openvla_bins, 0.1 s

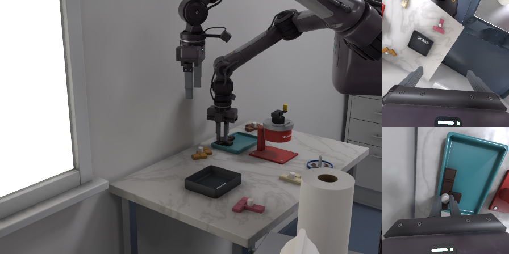R 123 41 2042, 1 94 34, 92 13 -37, 18. L 7 -105 1418, 1 95 33, -19 32 -93, 110. Base. Camera 743, 0 -94 -33

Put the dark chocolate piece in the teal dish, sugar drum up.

128 128 128 128 128 128 64 128 128 128 128 128 128 255 128 128 128
